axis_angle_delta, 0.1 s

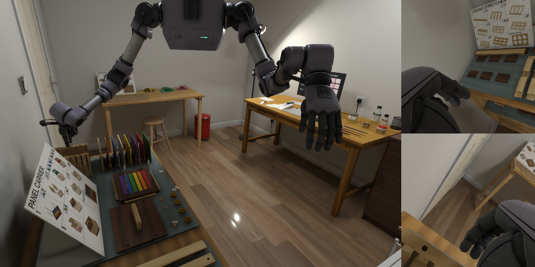R 278 -608 166, 0 0 -100, -81 -58 0, 36, tips 15 21 125, 23 72 126, 5 72 125, -11 40 66, -27 38 60. L 592 425 435, 0 0 -100, -100 0 0, 96, tips 15 12 123, 26 -105 124, 5 -106 125, -16 -106 122, -40 -102 103. Base. Camera 1181 221 669, -91 -14 -39, -16 99 2

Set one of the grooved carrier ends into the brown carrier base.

right position: 0.0 0.1 -0.8; rotation: -0.34 0.04 0.94 0.1; gripper: 3.4; thumb: 0.0 0.2 0.0; index: 0.0 -0.2 0.0; middle: 0.0 -0.2 0.0; ring: 0.0 0.0 0.0; little: 0.0 0.0 0.1
